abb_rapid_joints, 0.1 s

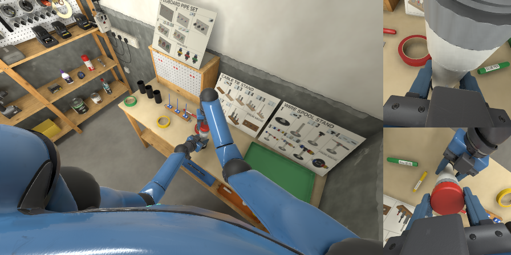R joints -29 34 73 0 -108 -168, 562 47 255, 0 0 -100, -28 96 0, 57. L joints -13 0 76 36 -23 -42, 571 48 100, 74 -41 -53, -48 -88 0, 49. Torso joints 831. Base. Camera 98 15 944, 53 12 -84, 22 -98 0
T_ROB_R: MoveAbsJ [-28.6,34.4,73.4,-0.1,-107.8,-167.9], vmax, fine, tool0;
T_ROB_R: g_MoveTo 56.9;
T_ROB_L: MoveAbsJ [-13.3,-0.3,76.1,35.9,-22.7,-42.3], vmax, fine, tool0;
T_ROB_L: g_MoveTo 49.2;
Set_torso [830.6];
Set_base [0.0,0.0,0.0];

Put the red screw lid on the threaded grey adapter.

T_ROB_R: MoveAbsJ [-28.4,34.8,72.7,-0.1,-107.5,-168.0], vmax, fine, tool0;
T_ROB_R: g_MoveTo 47.4;
T_ROB_L: MoveAbsJ [-13.2,-0.2,76.0,36.0,-22.7,-42.3], vmax, fine, tool0;
T_ROB_L: g_MoveTo 39.4;
Set_base [0.1,0.1,0.0];
